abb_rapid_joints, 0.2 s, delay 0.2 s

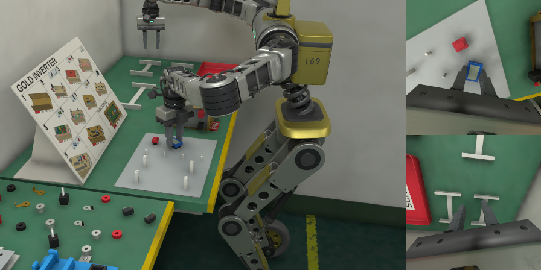R joints 89 56 -81 82 88 -98 105, 498 -351 137, 0 0 -100, 98 20 0, 37. L joints 85 60 -101 125 79 -79 -157, 347 217 20, 0 0 -100, -69 -72 0, 29. Torso joints 354. Base. Camera 226 1440 710, 2 -88 -48, -100 -4 3
T_ROB_R: MoveAbsJ [89.1,55.9,-80.8,82.0,88.3,-98.3,104.5], vmax, fine, tool0;
T_ROB_R: g_MoveTo 36.6;
T_ROB_L: MoveAbsJ [85.4,59.7,-101.0,125.1,79.2,-78.9,-157.3], vmax, fine, tool0;
T_ROB_L: g_MoveTo 28.8;
Set_torso [354.3];
Set_base [0.0,0.0,0.0];

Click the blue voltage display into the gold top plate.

T_ROB_L: MoveAbsJ [88.0,60.0,-98.7,126.2,82.8,-81.9,-156.6], vmax, fine, tool0;
T_ROB_L: g_MoveTo 0.1;
Set_base [-0.2,0.0,0.0];
